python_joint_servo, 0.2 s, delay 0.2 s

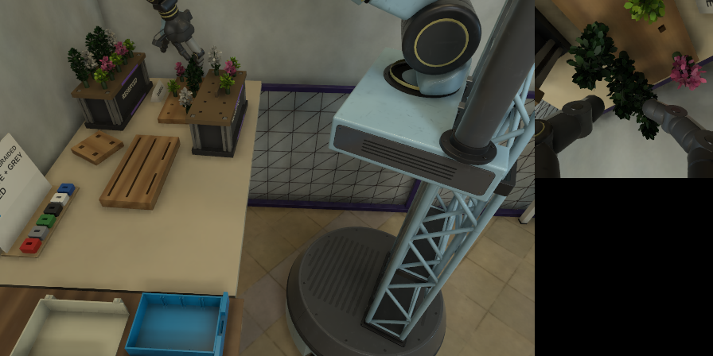R joints -15 57 -29 82 6 46 6, 826 -130 946, -5 -33 -94, 98 -21 3, 41, tips 0 -33 176, 30 124 157, 0 31 178, -30 124 157. Torso joints 603. Base. Camera 10 777 1521, 35 -62 -70, -87 -49 0
arm.servo_j([-0.263, 0.997, -0.504, 1.437, 0.105, 0.809, 0.112])
arm.gripper.move(0.041)
arm.move_thumb(0.000, -0.033, 0.176)
arm.move_index(0.030, 0.124, 0.157)
arm.move_middle(0.000, 0.031, 0.178)
arm.move_ring(-0.030, 0.124, 0.157)
torso.move(0.603)
base.move(0.000, 0.000, 0.000)

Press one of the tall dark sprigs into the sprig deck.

arm.servo_j([-0.260, 1.009, -0.500, 1.435, 0.107, 0.797, 0.113])
arm.gripper.move(0.014)
arm.move_thumb(0.000, -0.019, 0.173)
arm.move_index(0.030, 0.118, 0.162)
arm.move_middle(0.000, 0.011, 0.173)
arm.move_ring(-0.030, 0.119, 0.161)
